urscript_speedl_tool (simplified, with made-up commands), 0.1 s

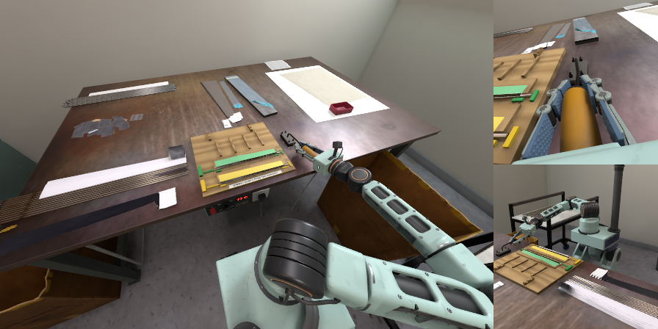R 247 528 551, -46 26 85, 87 -7 49, 30. Base. Head -18 50. Camera 1368, 0 77 64, 100 0 0

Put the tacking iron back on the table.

speedl(in_tool([-0.003, -0.004, 0.001, 0.00, 0.00, 0.00]), a=5)
rq_move(156)
set_base([0.000, 0.000, 0.00])
set_head([0.00, 0.00])
